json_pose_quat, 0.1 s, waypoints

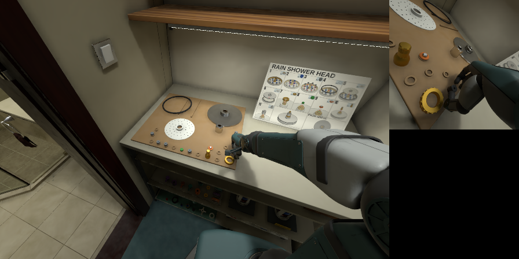R 463 117 12, 1 0 -100, 97 25 1, 13, tips 18 27 106, 17 67 108, 6 43 74. Base. Camera 18 193 581, 68 17 -72, 24 -97 0
{"arm": {"position": [0.463, 0.117, 0.012], "rotation": [0.005, 0.613, 0.790, 0.004], "gripper": 0.013, "thumb": [0.018, 0.027, 0.106], "index": [0.017, 0.067, 0.108], "middle": [0.006, 0.043, 0.074]}, "base": [0.000, 0.000, 0.000]}

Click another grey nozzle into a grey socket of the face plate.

{"arm": {"position": [0.463, 0.117, 0.013], "thumb": [0.018, 0.028, 0.107], "index": [0.017, 0.068, 0.108], "middle": [0.006, 0.043, 0.075]}}
